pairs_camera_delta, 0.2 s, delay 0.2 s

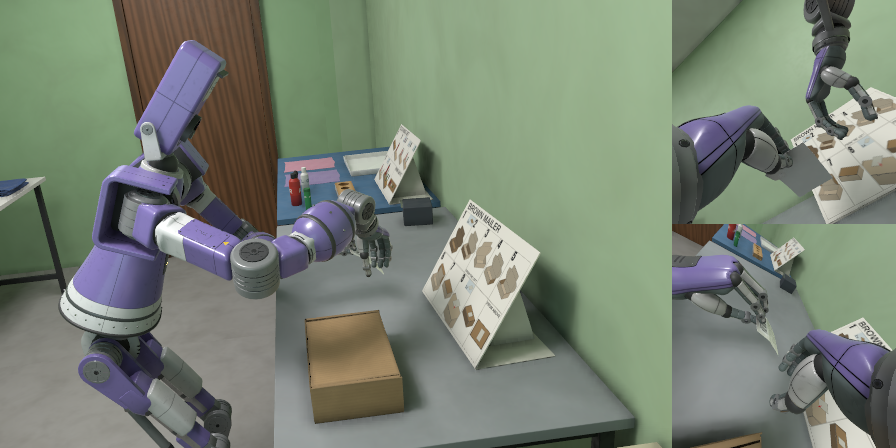R 92 108 1508, 9 94 33, 42 -34 84, 39, tips 15 20 124, 21 73 126, 4 74 125, -12 74 122. L 40 69 1612, 92 33 23, -38 89 25, 0, tips 15 -42 124, 20 -53 125, 5 -54 125, -12 -48 121. Base. Camera 779, -9 -94 -33

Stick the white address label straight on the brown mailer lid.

R: position x=+1 y=+0 z=+1 grip=+1 thumb thumb_x=+0 thumb_y=+1 thumb_z=+0 index index_x=+0 index_y=+0 index_z=+0 middle middle_x=+0 middle_y=+0 middle_z=+0 ring ring_x=+0 ring_y=+0 ring_z=+0 | L: position x=+1 y=+0 z=+1 rotation rx=+0.0 ry=+0.0 rz=+0.0 thumb thumb_x=+2 thumb_y=-11 thumb_z=-4 index index_x=+0 index_y=+10 index_z=-4 middle middle_x=+0 middle_y=+4 middle_z=-2 ring ring_x=+0 ring_y=+0 ring_z=+0 | base forward=-17 left=-70 turn_left=+0.0
